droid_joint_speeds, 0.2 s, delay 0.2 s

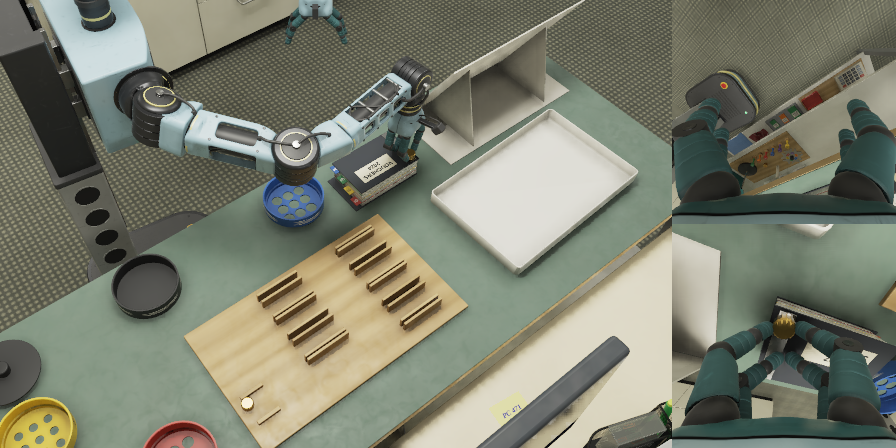R joints 74 47 -66 66 75 -96 168, 573 -366 78, 0 0 -100, -89 -46 0, 20, tips 19 -18 131, 19 18 131, -19 9 128, -19 -8 128. L joints 80 9 -71 59 -108 100 18, 570 49 107, 0 1 -100, 88 -48 0, 112, tips 19 72 127, 19 -72 127, -19 -72 127, -19 73 127. Torso joints 631. Base. Camera -91 -1235 1297, 28 51 -81, 87 -49 0

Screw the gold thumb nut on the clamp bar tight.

[0.11, 0.11, -0.20, 0.08, 0.15, 0.06, -1.33, 0.80, 0.000, -0.020, 0.003, 0.000, 0.032, 0.006, 0.000, 0.000, -0.004, 0.000, 0.001, -0.004, -0.01, 0.01, 0.00, 0.01, 0.00, 0.00, 0.01, 0.00, 0.000, 0.000, 0.000, 0.000, 0.000, 0.000, 0.000, 0.000, 0.000, 0.000, 0.000, 0.000, 0.004, 0.000, 0.000, 0.00]
